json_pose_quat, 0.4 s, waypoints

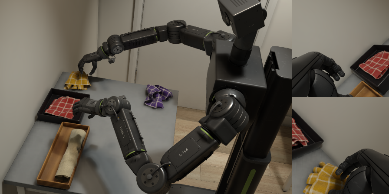R 667 -284 80, 19 10 -98, 96 21 21, 28, tips 12 19 105, 18 60 105, 4 60 105, -11 61 102, -23 62 92. L 577 70 149, 32 -22 -92, -90 22 -37, 36, tips 13 -15 105, 18 -63 105, 4 -64 105, -11 -64 102, -23 -65 92. Base. Camera 286 1093 1111, 5 -78 -63, -98 -15 11
{"right": {"position": [0.667, -0.284, 0.080], "rotation": [0.044, 0.622, 0.775, 0.099], "gripper": 0.028, "thumb": [0.012, 0.019, 0.105], "index": [0.018, 0.060, 0.105], "middle": [0.004, 0.060, 0.105], "ring": [-0.011, 0.061, 0.102], "little": [-0.023, 0.062, 0.092]}, "left": {"position": [0.577, 0.070, 0.149], "rotation": [0.063, -0.596, 0.777, -0.191], "gripper": 0.036, "thumb": [0.013, -0.015, 0.105], "index": [0.018, -0.063, 0.105], "middle": [0.004, -0.064, 0.105], "ring": [-0.011, -0.064, 0.102], "little": [-0.023, -0.065, 0.092]}, "base": [0.000, 0.000, 0.000]}

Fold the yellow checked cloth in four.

{"right": {"position": [0.667, -0.284, 0.021], "rotation": [0.046, 0.619, 0.778, 0.096], "gripper": 0.025, "thumb": [0.012, 0.020, 0.105], "index": [0.018, 0.058, 0.105], "middle": [0.004, 0.058, 0.105], "ring": [-0.011, 0.059, 0.102], "little": [-0.023, 0.060, 0.092]}, "left": {"gripper": 0.035, "thumb": [0.013, -0.015, 0.104]}}
